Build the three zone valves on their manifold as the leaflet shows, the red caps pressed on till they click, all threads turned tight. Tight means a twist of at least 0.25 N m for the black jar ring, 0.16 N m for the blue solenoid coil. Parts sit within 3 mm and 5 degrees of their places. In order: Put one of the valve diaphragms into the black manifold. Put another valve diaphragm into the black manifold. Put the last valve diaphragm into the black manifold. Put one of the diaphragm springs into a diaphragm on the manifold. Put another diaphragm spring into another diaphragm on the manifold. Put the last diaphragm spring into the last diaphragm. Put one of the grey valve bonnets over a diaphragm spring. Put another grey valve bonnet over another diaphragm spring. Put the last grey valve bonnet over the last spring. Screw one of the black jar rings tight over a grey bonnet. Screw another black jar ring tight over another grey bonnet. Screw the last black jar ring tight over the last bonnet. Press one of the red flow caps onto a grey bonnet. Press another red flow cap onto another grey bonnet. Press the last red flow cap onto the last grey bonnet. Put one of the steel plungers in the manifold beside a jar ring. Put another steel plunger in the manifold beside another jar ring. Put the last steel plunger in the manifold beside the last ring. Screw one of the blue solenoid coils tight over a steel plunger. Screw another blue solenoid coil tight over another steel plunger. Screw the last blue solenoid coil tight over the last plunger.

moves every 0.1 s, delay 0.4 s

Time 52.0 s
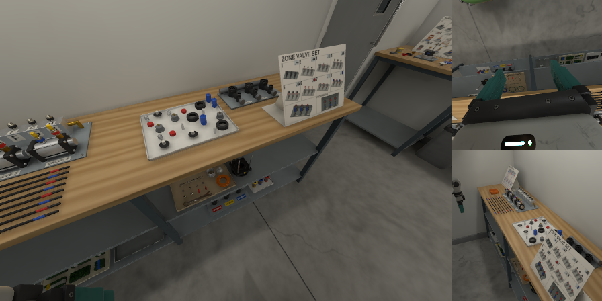C548 R452564240500600500412500452094e487516166 E471548

hold
R500498500
R500494500e500494500
R500488500e500488500
R500483500e500482500
R500478500e500479500
R501473500e500476500
R501472500e500476500
R500474500e500476500
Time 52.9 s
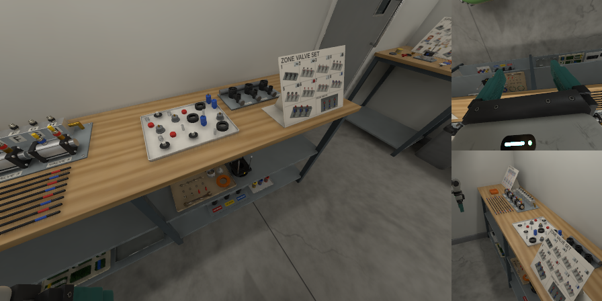C548 R452563240500600500412500452094e487516166 E471548

R500477500e500477500
R500478500e500477500
R500478500e500477500
R500477500e500477500
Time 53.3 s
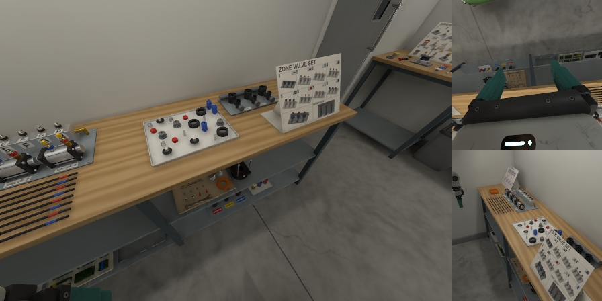C548 R452562240500600500412500452094e487516166 E471548

R500477500e500478500
R500478500e500478500
R500478500e500478500
R500478500e500478500
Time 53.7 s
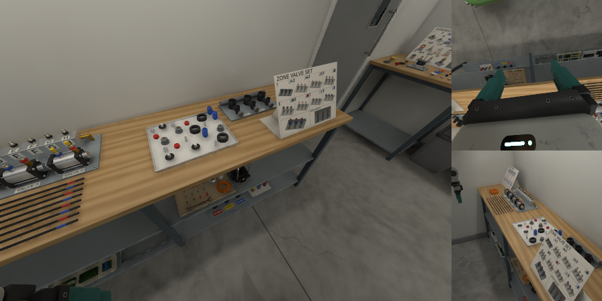C548 R452562240500600500412500452094e487515166 E471548

R501479500e500479500
R501479500e500479500
R500478500e500479500
R500479500e500479500
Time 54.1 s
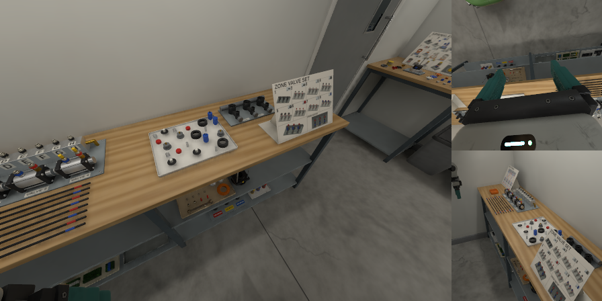C548 R452562240500600500412500452094e487515166 E471548

R500479500e500479500
R500482500e500481500
R500486500e500484499
Re500490499
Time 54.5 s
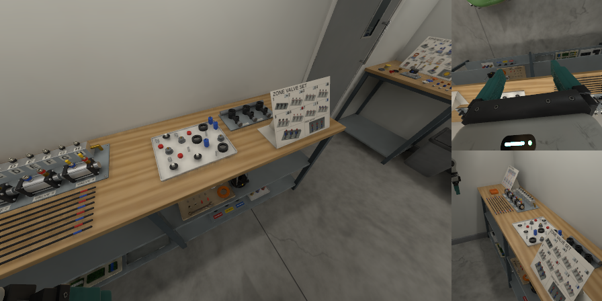C548 R452562240500600500412500452094e487515166 E471548

R501497500
hold
R500498500
hold
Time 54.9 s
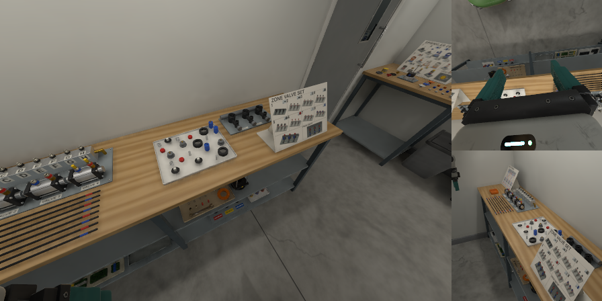C548 R452563240500600500412500452094e487516166 E471548

hold
hold
B502499500
B506498500
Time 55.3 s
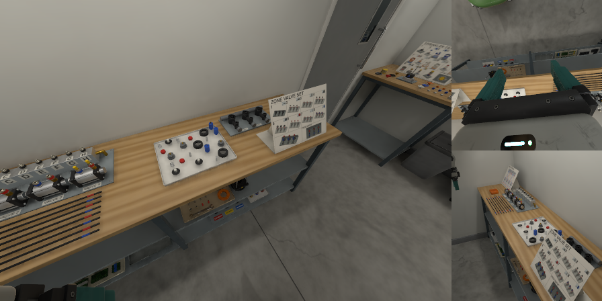C548 R452564240500600500412500452094e487516166 E471548

B509497500
B513496500
B517495500
B521493500
B524492501
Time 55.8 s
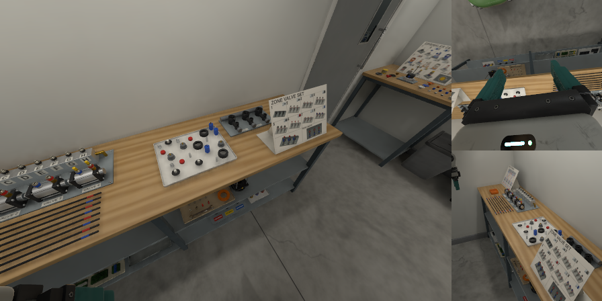C548 R452564240500600500412500452094e487516165 E471548

B527491501
B531490500
B534489500
B536489500
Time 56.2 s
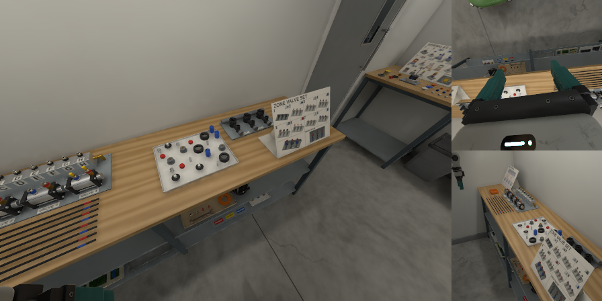C548 R452564240500600500412500452094e487516165 E471548

B538488501
B540487501
B542486500
B544486500
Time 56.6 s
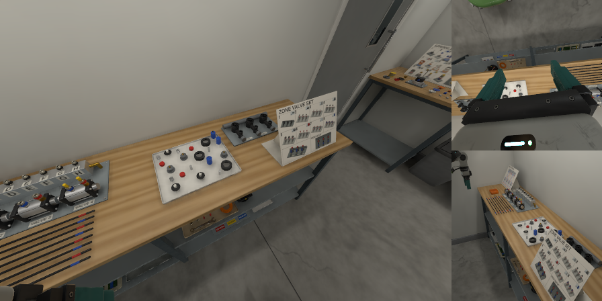C548 R452564240500600500412500452094e487516166 E471548

B544486501
B544486501
B545486500
B545486500
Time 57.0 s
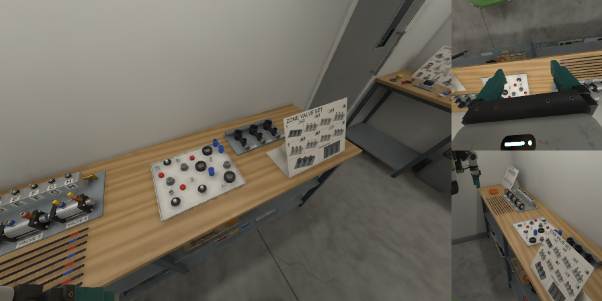C548 R452564240500600500412500452094e487516163 E471548

B544486501
B543486501
B541486500
B540487500
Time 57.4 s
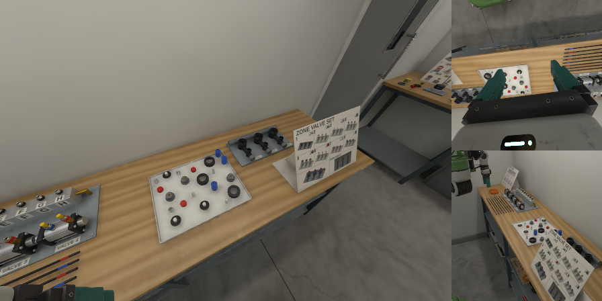C548 R452564240500600500412500452094e488516163 E471548

B538488500
B536488500
B533489501
B530490501
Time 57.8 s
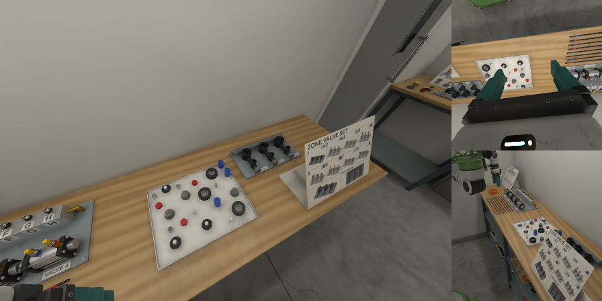C548 R452564240500600500412500452094e487516163 E471548

B527491500
B524493500
B521494500
B517495500
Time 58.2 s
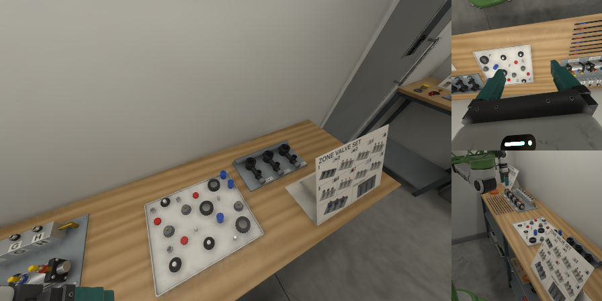C548 R452564240500600500412500452094e487516164 E471548

B513496500
B509497500
B505498500
hold
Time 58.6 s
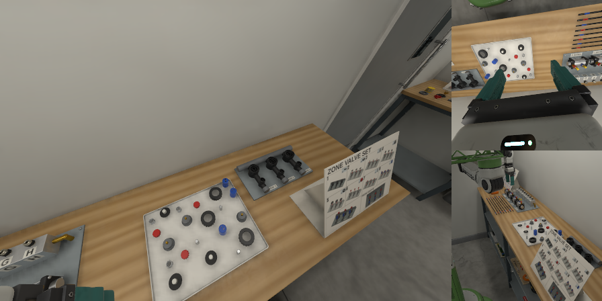C548 R452564240500600500412500452094e487516165 E471548

hold
hold
hold
E500501
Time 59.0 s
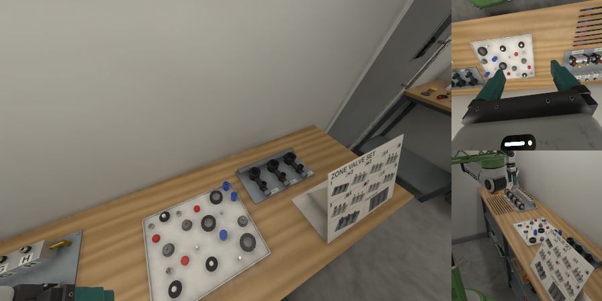C548 R452564240500600500412500452094e487516166 E471548

E501516
E503542
E505567
E505576
E504562
hold
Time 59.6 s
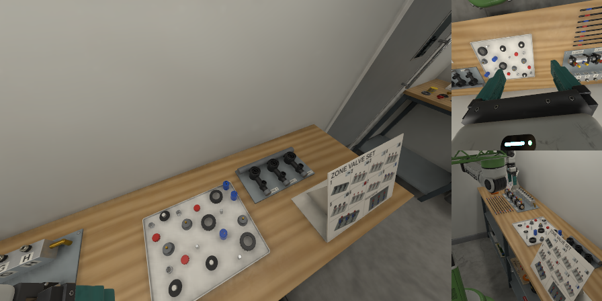C549 R452563240500600500412500452094e487516166 E471548

hold
hold
hold
hold
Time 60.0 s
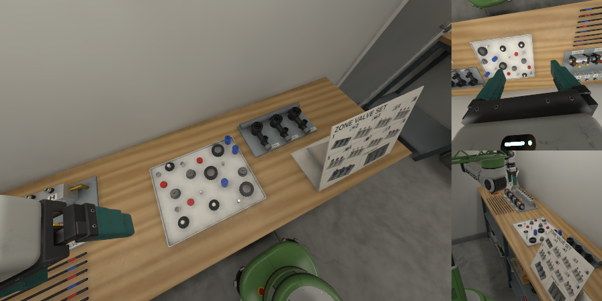C565 R453558245500600500412500453094e486511170 E472565

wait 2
R506513514500498500500
R511527528500495500500
R514537535500493500500
R514540534500493501500e480518524
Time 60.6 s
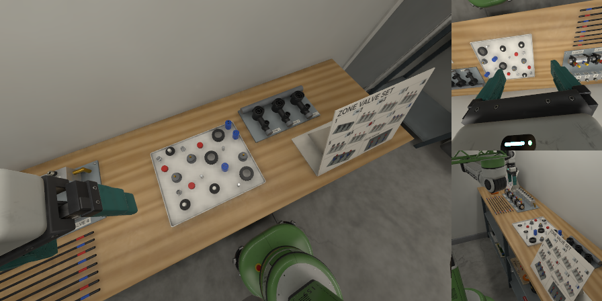C568 R453558246500600500411500454094e486510172 E472568

R513544533500493500500e481518524
R512546530500493500500
R510549525501493500500
R508550520501493500500
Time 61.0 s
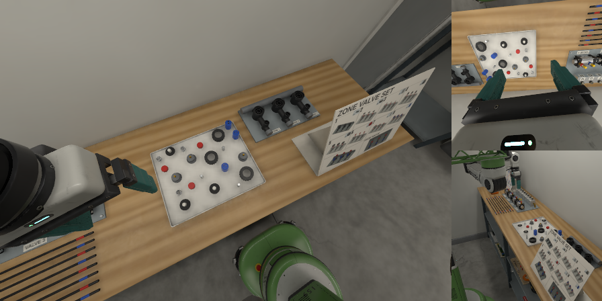C568 R456567255500600500414500448094e480515177 E472568

R505548513500494500500
R503541507500495500500e497521509
R502524502e500512502
R501508501e500504501
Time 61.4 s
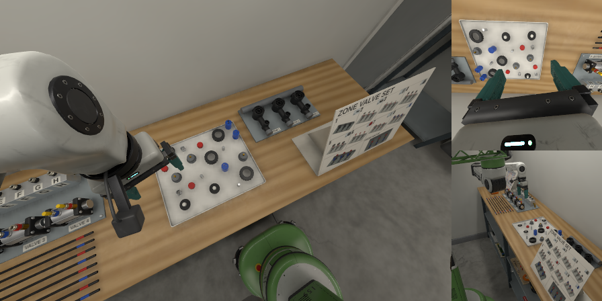C568 R461586268500600500420500440094e473524187 E472568

hold
hold
hold
hold
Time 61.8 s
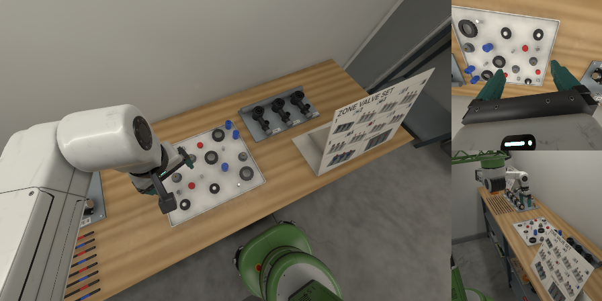C568 R463603272500600500425500434094e472534191 E472568

R520503499500499501460
R539508498500499501460
R546521498500500500460
R541534499
R532545500e503527504
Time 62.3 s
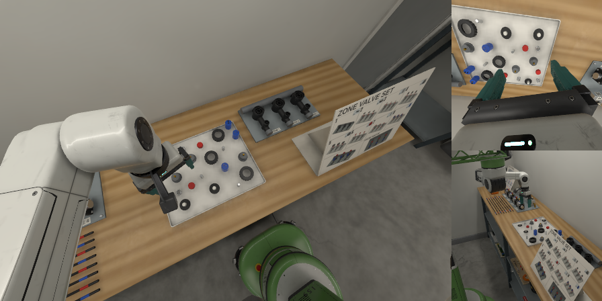C568 R463603272500600500425500434094e471534191 E472568

R523550500500500500460
R515554499500500500460
R510555499500500500460
R505551499
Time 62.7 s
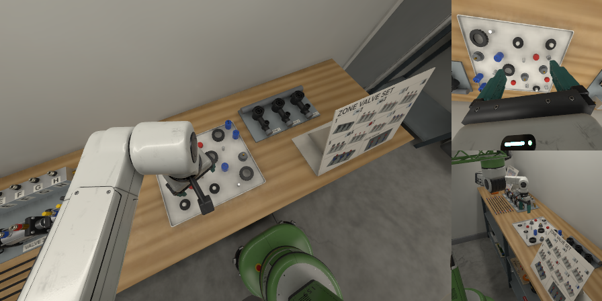C568 R479612271500600500425500434086e473541190 E472568

R502543500
R500526500
hold
hold
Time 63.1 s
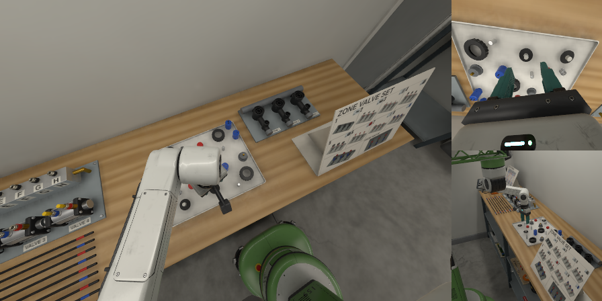C568 R487634271500600500425500434054e476554192 E472568

hold
hold
hold
hold
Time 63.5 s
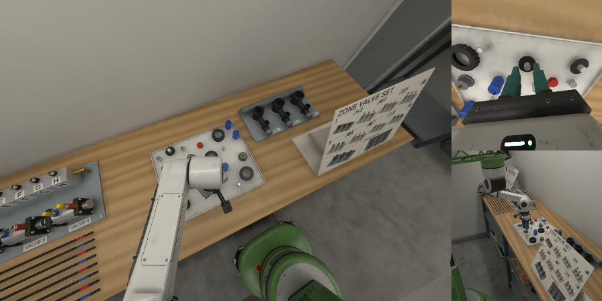C568 R487646271500600500425500434028e478561193 E472568

R500507500
R499514499
R499515499
R499511500
R500506500
hold
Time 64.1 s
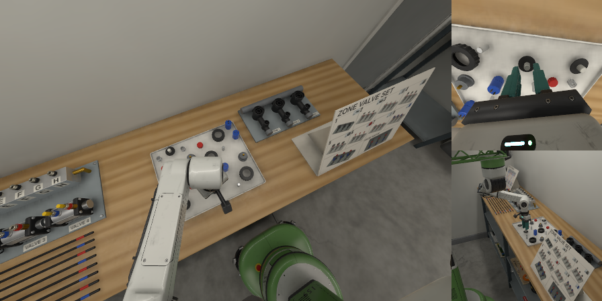C568 R487647271500600500425500434028e478561193 E472568

hold
R500500500500500500472
hold
hold
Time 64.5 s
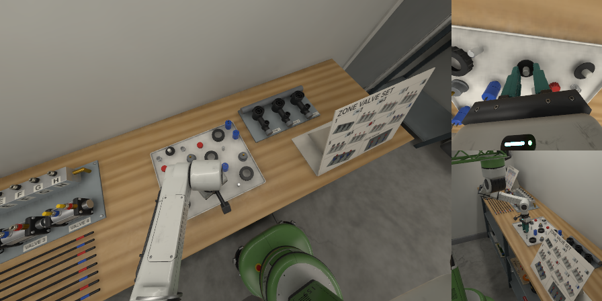C568 R487652271500600500425500434028e479564194 E472568

hold
hold
hold
R501498500
R500490500e497493499
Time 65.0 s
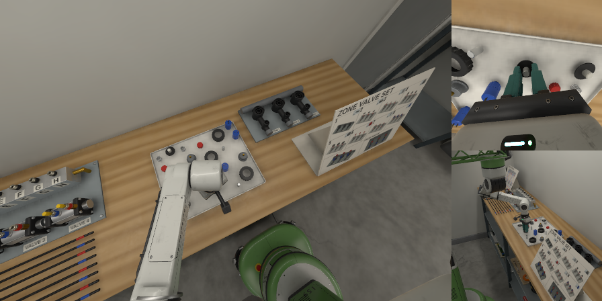C568 R487652271500600500425500434017e479564194 E472568

R500481500e495488498
R500474500e494485497
R500471500e495485496
R500470500e495484496
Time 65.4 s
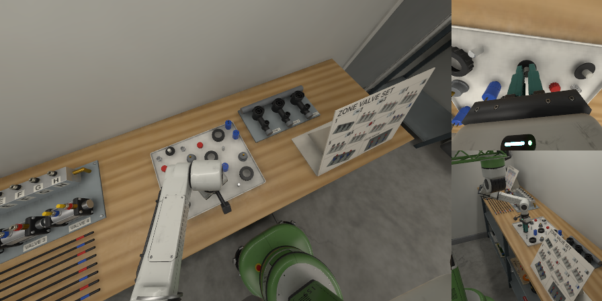C568 R487651271500600500425500434012e479564194 E472568

R500473500
R501483500
hold
hold
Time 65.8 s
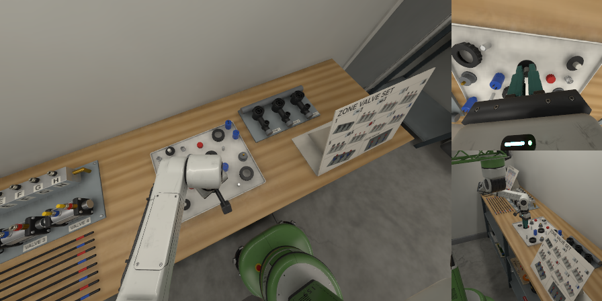C568 R487640271499600500425500434012e477558193 E472568

hold
R512496514
R525493529
R534494538500500500500
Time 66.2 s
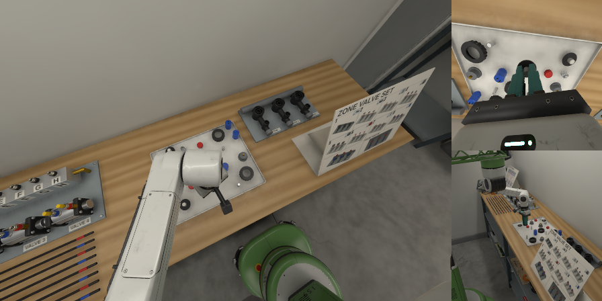C568 R487635271500600500425500434012e476554192 E472568

R537497540
R538499542e492519554
R538499542e496519557
R538499541e500519557
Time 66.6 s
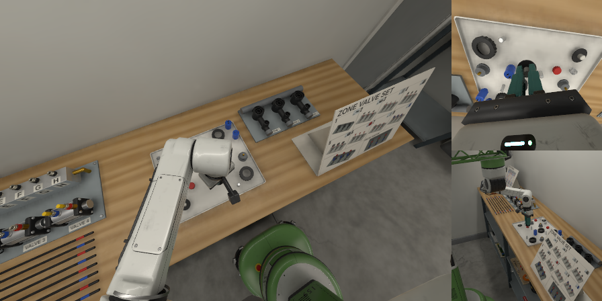C568 R492633276500600500425500434012e474556198 E472568

R538500542e505519557
R538500542e508516557
R538500542e512514557
R538500541501500500500e515513556
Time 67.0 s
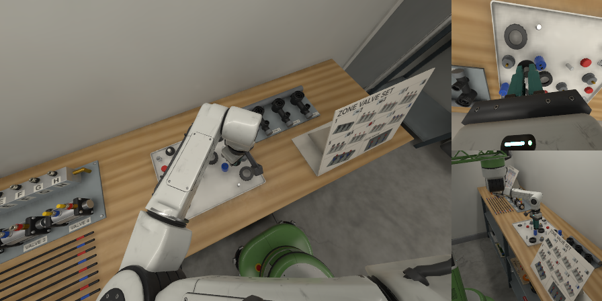C568 R509633295500600500425500434012e471565220 E472568

R538500542e519511555
R537499542e521508553
R538499542e524505552
R538500541e526503550
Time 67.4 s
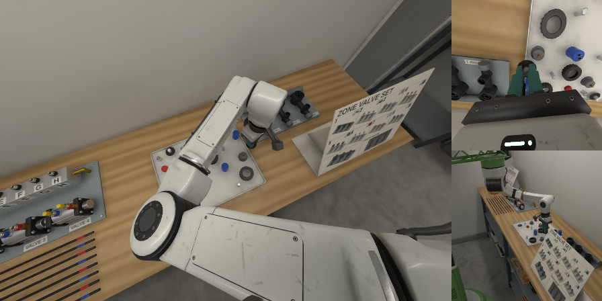C568 R525633313500600499425500434012e474572244 E472568

R538500541e529500548
R538499541e531498546
R538499541e533496544
R538500541e535495542
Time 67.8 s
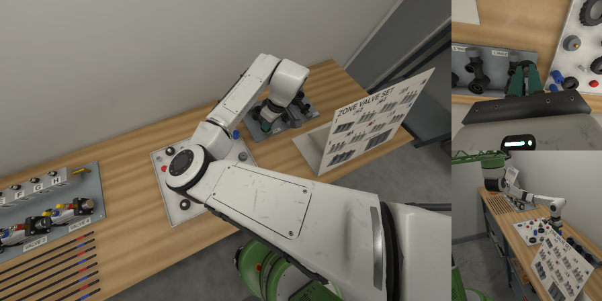C568 R541632330500600500425500434012e483575267 E472568

R538499541e537492540
R538499541e539490538
R538499541e541488536
R538499541e544487534
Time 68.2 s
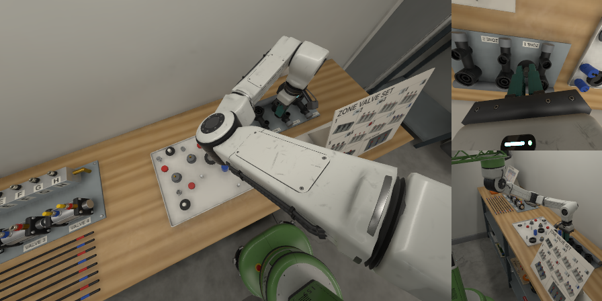C568 R557633347500600499425499434012e497575287 E472568

R538499541e547486531
R534499538e546485526
R528499533e541486521
R516499520
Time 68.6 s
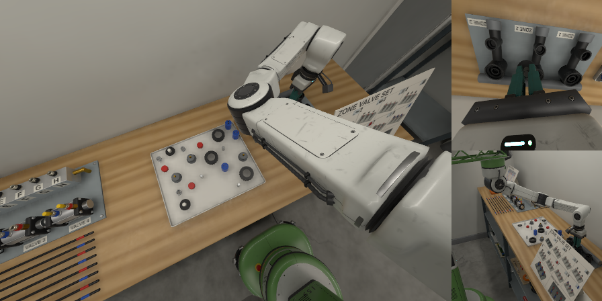C568 R574633364500600499425499434012e514571303 E472568

R505499508
R499498502
hold
hold
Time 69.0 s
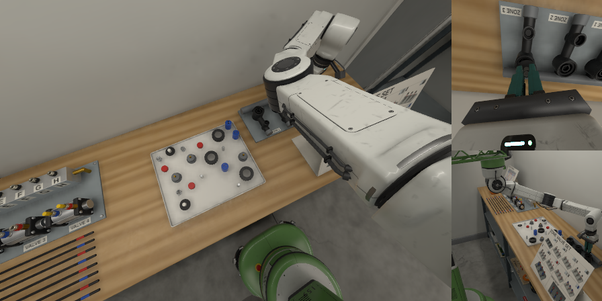C568 R587633378500600499425499434012e533565315 E472568

hold
hold
R499499501
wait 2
R500500500
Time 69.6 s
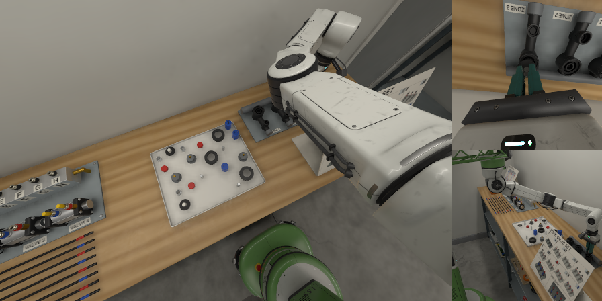C568 R588632379500600500425500434012e535564316 E472568

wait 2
R498506498
R496513498
R496518498
R498518499
